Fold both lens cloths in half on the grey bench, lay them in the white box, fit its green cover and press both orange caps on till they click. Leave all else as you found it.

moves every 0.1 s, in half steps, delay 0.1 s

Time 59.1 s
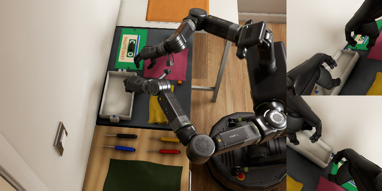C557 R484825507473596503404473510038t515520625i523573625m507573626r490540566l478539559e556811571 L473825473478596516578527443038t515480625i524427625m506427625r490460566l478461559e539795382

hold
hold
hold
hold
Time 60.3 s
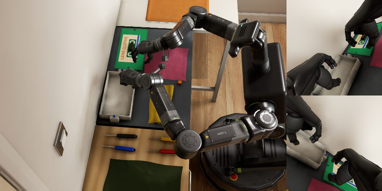C557 R482824513473596504405473514038t515520625i523573625m507573626r490540566l478539559e556810573 L469824480478596517575527439038t515480625i524427625m506427625r490460566l478461559e530795385

R540500536499492496500 L550500534497492496500
R555504552499488492500 L569502547495488493500t500502500
R563504565498486490500 L582504557495484493500
R568504570500484490500 L589504562494484491500e490476560
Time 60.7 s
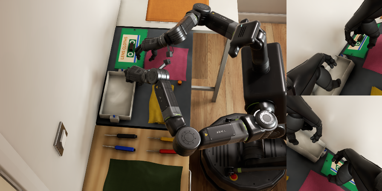C557 R487825518475597503404475511043t515518625i523576625m507576626r490540566l478539559e562811580 L475825484480597515578525442043t515482624i524424625m506424625r490460566l478461559e529793389

R570504567500484490500 L589504560494484491500
R572506567500484490500 L589506560494484491500
R567514564500484490500 L584514555495484493500
R562522559500486490500 L578522552497484492500
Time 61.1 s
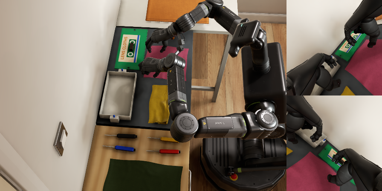C557 R503827533482598500402482499043t515518625i523576625m507576626r490540566l478539559e580811593 L495827498485598508586517452044t515482624i524424625m506424625r490460566l478461559e527789402

R555530552501488492500 L568532543497486492500
R548534545501488494500 L559536537497490492500e502504559
R536528533501492494500 L541530526499494494500
R524518520499494496500 L527516516500496498500
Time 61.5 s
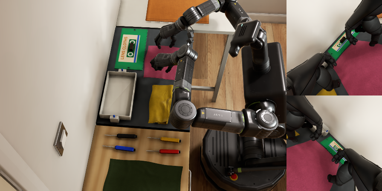C557 R514833545488599499401488489044t515518625i523576625m507576626r490540566l478539559e599810601 L509833507489599504591512460044t515482624i524424625m506424625r490460566l478461559e527789416

R511508508 L513508506
hold
L502498498
hold
hold
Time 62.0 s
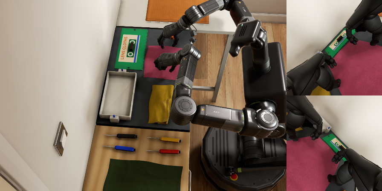C557 R517835548490599498401489487044t515518625i523576625m507576626r490540566l478539559e605809602 L513836510490599504592511462044t515482624i524424625m506424625r490460566l478461559e527790419

R500506498501502504500 L500506498503500504500
R500514498499502508500 L500514498503500508500
R498526498500500512500 L498526498506500511500
R498530498499500516500 L498532500506500513500
R499528496 L500530498504500510500
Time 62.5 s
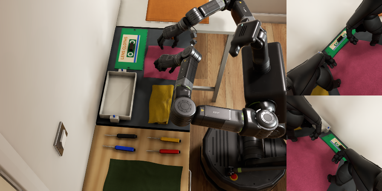C557 R517838548485599498402485488044t515518625i523576625m507576626r490540566l478539559e607809602 L512838510486599506591516462044t515482624i524424625m506424625r490460566l478461559e527792419

R500518498 L500518498
R500508498500500502500 L500508498
R502504498
hold
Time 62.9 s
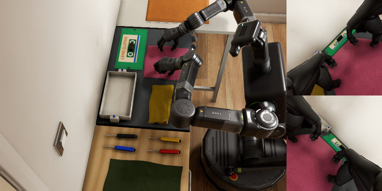C557 R516842548480598498403480488044t515517625i523576625m507576626r490540566l478539559e609809603 L511842510481598508590520462044t515482624i524424625m506424625r490460566l478461559e526794419

Rt501500500
hold
R496502499 L496502499t501501500
R488502500t501499500 L488502500t501501501
R478500502 L478502502
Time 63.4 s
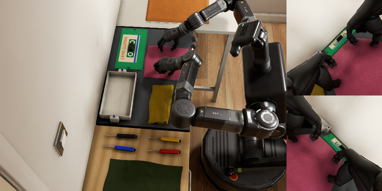C557 R516842547480598498403480488044t514517624i523576625m507576626r490540566l478539559e609810603 L511843510482598508590520462044t514483624i524424625m506424625r490460566l478461559e526795419

R470502503 L470502501500498502500e500498500
R464502504t500505500 L464504502t500494500
R462502504t500507500 L460506503t500490499
R468504503501500496500t499509499e471504495 L468506501500500498500t500489499
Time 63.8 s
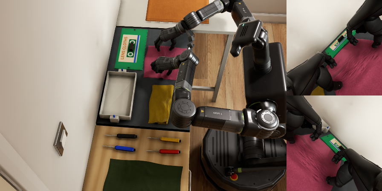C557 R511842548480598498403480488050t516511625i523576625m507576626r490540566l478539559e605811602 L507842511482598508591520463052t516490625i524424625m506424625r490460566l478461559e526794419

R480504499502500489500t499509499 L478506500496500490500t499488499
R490504500502500486500t499509499 L488506498493500485500t499488499
R496504499501500484500t499507500 L494506499494500487500
R502502500502500489500t500501500i500495500m500494500 L502502498496500490500t499501500i500504500m500505500
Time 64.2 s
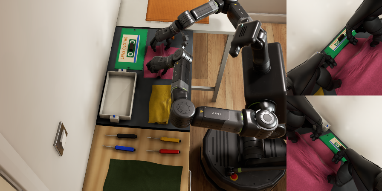C557 R507843549487599498402487487045t515516624i523576625m507576626r490540566l478539559e598812601 L502843511489599505592512462044t516483624i524424625m506424625r490460566l478461559e526795419

R508500499t499498500 L505502495t500504500
R510500498i500495500 L509500494500500500500t500506500i500504500m500505500
R512500498500500502500i500495500m500494500 L511500494501500504500i500504500m500505500
R512500498i500495500m500494500 L511500494i500504500m500505500
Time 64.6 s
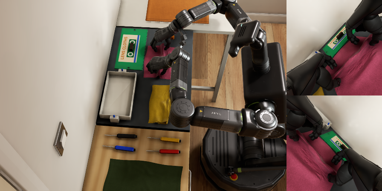C557 R507843549492600499401492487037t516520624i523572625m507571626r490540566l478539559e597812600 L503844511493600503592508462037t516480624i524427625m506428625r490460566l478461559e526795420

R512500500500500502500t500496501i500495500m500494500 L511500494i500504500m500505500e502494498
R512500500i500495500m500494500 L511502494500500502500i500504500m500505500
R512500500500500502500i500495500m500494500 L511502494i500504500m500505500
R510502500i500495500m500494500 L511502494m500505500
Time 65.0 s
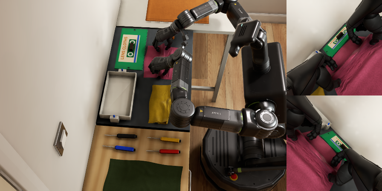C557 R509843549490600499401490488030t515520624i523565626m507564626r490540566l478539559e599811601 L504843510491600504592510462034t515482624i524432625m506434625r490460566l478461559e526794419

R510502500i500495500m500494500 L511502494i500504500m500505500
R510502500i500495500m500494500 L511502494i500504500m500505500
R512504500i500494500m500494500 L511504494m500505500
Ri500494500m500494500 L512504496i500504500m500505500
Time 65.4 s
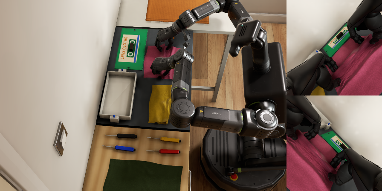C557 R511843549490599499401490488021t516523624i523560626m507558626r490540566l478539559e601811601 L506844510491600504592510462027t516480623i524436625m506440625r490460566l478461559e526794419

R508502499i500494500m500494500 Li500504500m500505500
R506502499500500498500i500494500m500494500 L506502497500500498500i500504500m500505500
R506502499499500496500i500494499m500495499 Li500504500m500505499
Rt499500501i500496499m500498499 L504502497499500496500i500504500m500506499
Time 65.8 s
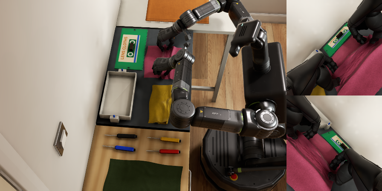C557 R512844549490599499401490488013t516524624i524553626m507550626r490540566l478539559e602811601 L507844509491600504592510462020t516478623i524441625m506445626r490460566l478461559e526794418

R502500498501500496500t499508499i499496498m499496497r500500499 Li500504500m500505500
R502496498t500514498i498494498m499493497r500500497l501501498 L504496499i500504500m500504500
R498486498t501518495i498492497m499492496 L500486500498502498500i500505500
R494470499500500500500t501515496r500500497l501501497 L496472501i500505500
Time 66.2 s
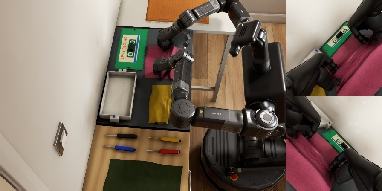C557 R512844549493600499401493488001t516530623i523547624m506544624r490540565l479539559e601811601 L507844509493600503592508462017t516481624i524446625m506452625r490460566l478461559e526794418

R491454497t501514496i498493497r500500497 L492454501i500505499
R491452497t501515496l500500498 L494450501t500493500i500503499
R493460497r500500497l500500498 L494460501t500486499i499502499m500503499r500500499
R498478498l500500498 L498478498t500492500m500501500r500500501
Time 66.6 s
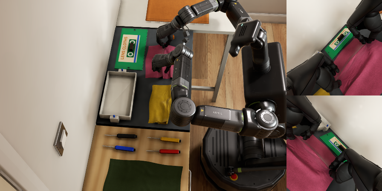C557 R510836549493600499401493488000t516532623i523545624m507544624r490540561l479540556e598810600 L506836510494600502592507462017t515485624i524452625m506453625r490460566l478461559e527791419

Rt500515495r500501497l500501498 Lt500491500i500498501m500496500r500500501
R502496498l500501498 Lt500494501m500495501r500500501
Rr500501498l500501498 Lt500493501
Rr500501498l500501498 Lt500493500
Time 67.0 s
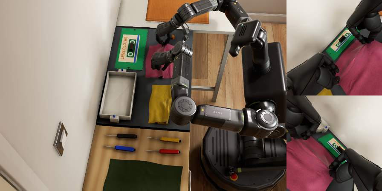C557 R510834549493600499401493488000t516532623i523545624m507544624r490541558l479541553e597810600 L505834510494600502592507462007t515473624i524450625m506451625r490460567l478461559e527790419

Lt500492500
Rr499501499 Lt500493500
R501498496r499501499 Lt500494500
Lt500494500
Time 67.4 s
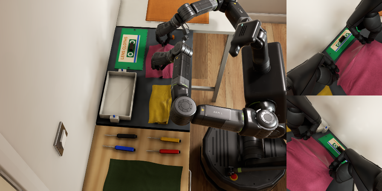C557 R510834549493600499401493488000t516532623i523545624m507544624r490542556l478542551e597810600 L505834510494600502592507462000t515464625i524450625m506450625r490460567l478461559e527790419

Rr500501499
Lt500492497i499504498m500503498r500500498l500500499
Lt501488496i498506498m499505497r500500497l501499498
Lt501488495r500500497l501499497
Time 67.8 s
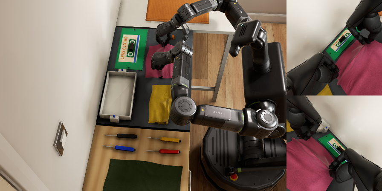C557 R510834549493600499401493488000t516532623i523545624m507544624r490543556l478542551e596810600 L505834510494600502592507462000t515459625i524450625m506450625r490460566l478461559e527790419

R502500498 Lt500496498i499502499m500502499r500500497
R504506497500500498500 Lt500498499r500500497l500500498
R506514499 Li500501499r500500497l500500498
R506524499501500496500 L504498499502500502500r500499498l500499498
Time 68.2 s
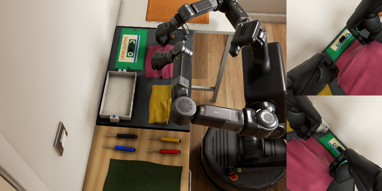C557 R510835549493600499401493488000t516532623i523545624m507544624r490543556l478542551e596810600 L505834510494600502592507462000t515459624i523451625m506450625r490460562l479460556e527790419

R508530499501498494500 L508496501503500506500m499501500
R506522497 L516496499507500515500t500503500i500495501m500494501r500499501l500500501e500494498
R504510499 L520494501510500521500t500515501i502484502m500483501r500500502l501502503e501490496
L518496499509500517500t500523500i502475501m500478501r500502503l500502503
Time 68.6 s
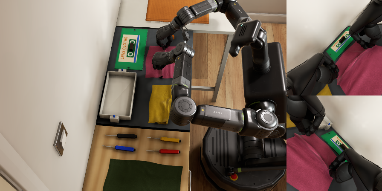C557 R511840549497600499401497487000t516532623i523545624m507544624r490543556l478542551e597811600 L506834510491600504592510462000t515459624i524450625m506450625r490459560l479459554e527789419

R502496498 L510496498504500510500t500520500i500483500m500481500r500501503l500501503
Li498487499m500487500
Lm500494499r500500502
L502500498r500500502l500500502
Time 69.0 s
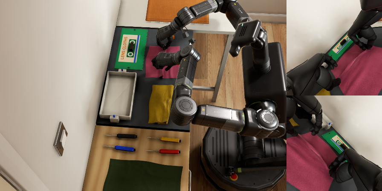C557 R511840549497600499401497487000t516532623i523545624m507544624r490543556l478542551e597811600 L508834510481598508590520462037t515480624i525428626m506428626r491461564l479461558e527788418

L502500498
L502502498
L502504498
L502518500
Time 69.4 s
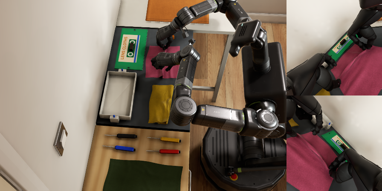C557 R511840549497600499401497487000t516532623i523545624m507544624r490543556l478542551e597811600 L508834510481598508590520462044t515483624i523424626m506424625r490460566l478461560e527789418

L502532500
L502538498
L500534498
L490520500
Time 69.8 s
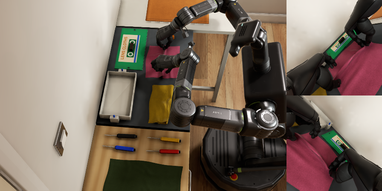C557 R511841549497600499401497487000t516532623i523545624m507544624r490543556l478542551e597811600 L508840511481598508590520462044t515483624i523424626m506424625r490460566l478461560e527792418

L480508501
L474502500
L476502500
L484502499
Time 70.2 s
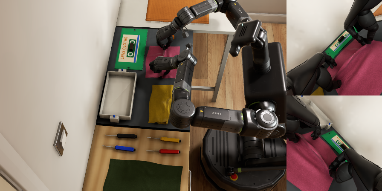C557 R511840549497600499401497487000t516532623i523545624m507544624r490543556l478542551e597811600 L506842511481598508590520462046t515485624i523424626m506424625r490460566l478461560e526794419

Lt500495500e500498500
Lt499494500
Lt499493500
Lt499492500
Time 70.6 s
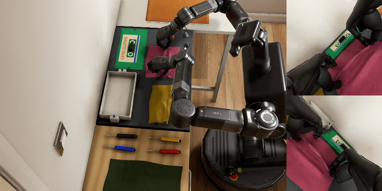C557 R511841549497600499401497487000t516532623i523545624m507544624r490543556l478542551e597811600 L503842511482598508591520462048t516487624i523424626m506424625r490460566l478461560e526794419

Lt499491500
L498504498500500498500
L498504498497500492500t499492499
L496504499494500487500
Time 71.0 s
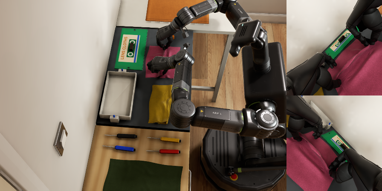C557 R511840549497600499401497487000t516532623i523545624m507544624r490543556l478542551e597811600 L503843511484598507591518462044t515483625i523424626m506424625r490460566l478461560e526794419

L498504498494500487500t500498499i500506499m500505500
L502502498496500488500t500501500i500506500
L508500497
L509500494i500504500m500505500
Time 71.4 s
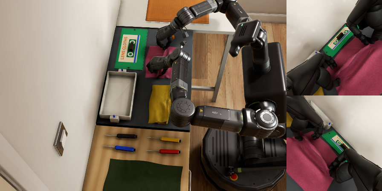C557 R511841549497600499401497487000t516532623i523545624m507544624r490543556l478542551e597811600 L503844511493600504592508462036t515479624i523429625m506428625r490460566l478461560e527794420

L511500494500500502500i500505500
L511500494i500506500m500505501
L511500494500500502500m500505500
L509500494t500504501i500505500m500505500
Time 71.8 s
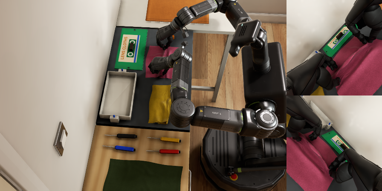C557 R511840549497600499401497487000t516532623i523545624m507544624r490543556l478542551e597811600 L504844511492600504592509462029t515478624i523434626m506433626r490460566l478461560e526794419

L509502494500500502500i500506500m500506500
L511502494m500505500
L511502494i500506500m500505500
L512502496i500506500m500506500
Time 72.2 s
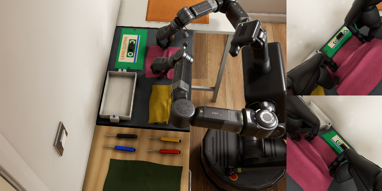C557 R511840549497600499401497487000t516532623i523545624m507544624r490543556l478542551e597811600 L506844510491600504592510462020t515475624i523440626m506440626r490460566l478461560e526794419

L512502496i500506500m500505500
L512504496i500506500m500506500
L509504494i500506500m500506500
Li500507499m500506500
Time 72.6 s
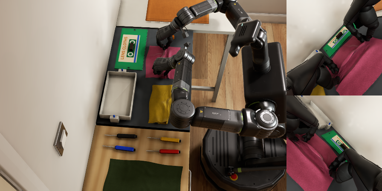C557 R511841549497600499401497487000t516532623i523545624m507544624r490543556l478542551e597811600 L507844509491600504592510462012t515474624i524447626m506446626r490460566l478461560e526794418

L506502497500500498500m500506499
Lt500497500m500502498l501500499
L504502497500500498500t501490498i499504498m499504497r500499498l501499498
L504500497499500496500t501483496i498507497m499506496r500500497l501500497
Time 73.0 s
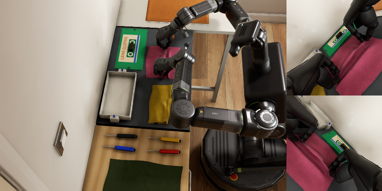C557 R511841549497600499401497487000t516532623i523545624m507544624r490543556l478542551e597811600 L508844509492600504592509462005t515473624i523453625m506452624r490460566l479461560e526794418

R500494498 L500494498t502484496i498507497e501492504
R500488500500500502500 L496484501500500498500t501487497m500505498r500500497l500500497
R498478500501502504500 L494468501m500505498r500500497
R498468498501502504500 L494452501t501486496m499506498l501499497
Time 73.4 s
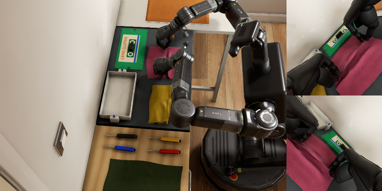C557 R511839549496600499401496487000t516532623i523545624m507544624r490543556l478542551e597811600 L507843509494600503592507462000t516467623i524455624m506455623r491460562l479461556e526793418

R496468499501500504500 L494450501r500500497l501499498
R496476499501500504500 L494464501t501486496l500499498
R498486498 L496480501m500505497r499500497l500500498
Lr499499498l500500498
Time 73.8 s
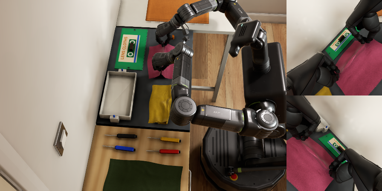C557 R510834549493600500401493488000t516532623i523545624m507544624r490543556l478542551e596810600 L506835510494600503592507462000t516466623i524454624m505456623r491460559l479460553e527789419

L502494498l500499498
Lt500486495r500499499
Lr500499499
Lr500499499l500499499
R502496498 L500498498
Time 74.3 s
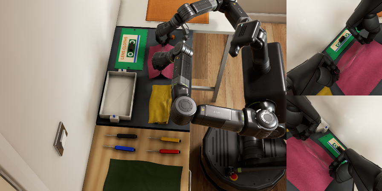C557 R510834549493600500401493488000t516532623i523545624m507544624r490543556l478542551e596810600 L506834510494600503592507462000t516466623i524454624m505456623r490459557l479459551e527789419

R496488499498500502500 L496490499r500499499
R488476500 L486478500500500502500r500498499
R476458502499498504500 L472458501501500506500
R464442504499498506500 L458442503503500508500e505476505
